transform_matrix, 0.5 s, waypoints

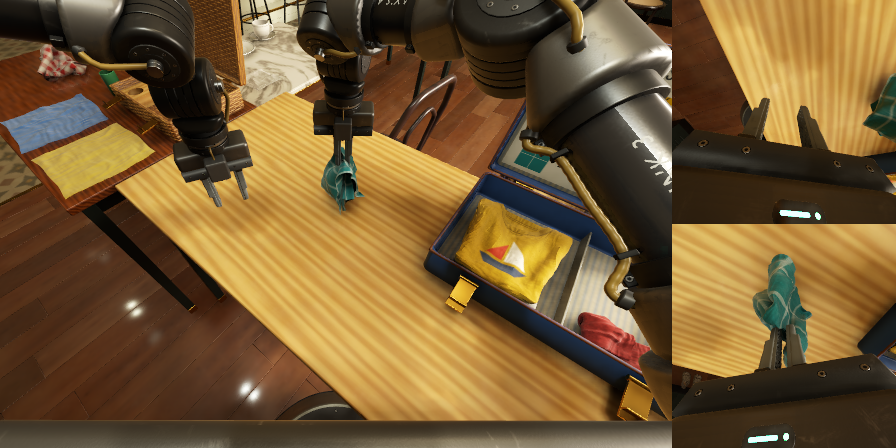R 617 -14 153, 0 0 -100, -5 -100 0, 8. L 507 203 153, 0 1 -100, 39 -92 -1, 40. Base. Head 0 52. Camera 125 0 555, 61 0 -79, 0 -100 0
right matrix: 0.999 -0.048 -0.005 0.617 -0.048 -0.999 -0.004 -0.014 -0.004 0.004 -1.000 0.153; gripper: 0.008
left matrix: 0.921 0.389 -0.002 0.507 0.389 -0.921 0.006 0.203 0.001 -0.006 -1.000 0.153; gripper: 0.040
base: 0.000 0.000 0.000
head: 0.001 0.909

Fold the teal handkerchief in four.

right matrix: 0.999 -0.044 -0.001 0.618 -0.044 -0.999 0.000 -0.014 -0.001 0.000 -1.000 0.159; gripper: 0.004
left matrix: 0.921 0.390 0.004 0.508 0.390 -0.921 -0.001 0.203 0.004 0.002 -1.000 0.153
base: 0.000 0.000 0.001
head: 0.010 0.911
